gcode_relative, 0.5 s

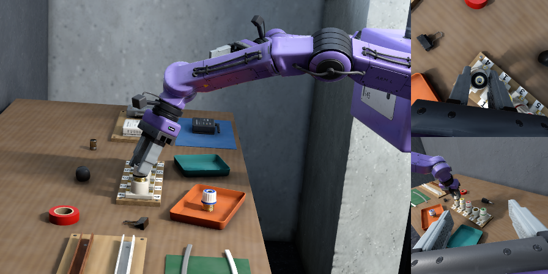R 472 -236 1065, 82 54 -16, 56 -82 13, 94. L 727 116 886, 41 16 -90, 37 -93 0, 30. Camera 864 1572 1412, -18 -94 -29, -98 17 7

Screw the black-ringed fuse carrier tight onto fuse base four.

T1 G91 G1 X0.4 Y0.4 Z0.0
T2 G91 G1 X0.0 Y-1.3 Z-1.0 A-0.1 B0.3 C-52.9 S0.2
